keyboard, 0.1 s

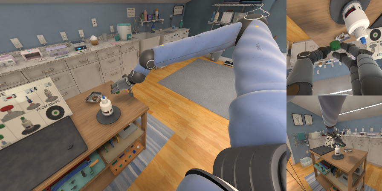R -178 453 605, -58 67 47, -76 -23 -61, 12, tips 0 -19 175, 15 25 178, -15 5 172. Camera 1431, 0 65 76, 100 0 0

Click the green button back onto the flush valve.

> a16 r8 s11 q1 x12 thumb 0 -4 2 index 0 3 2 middle 0 3 1
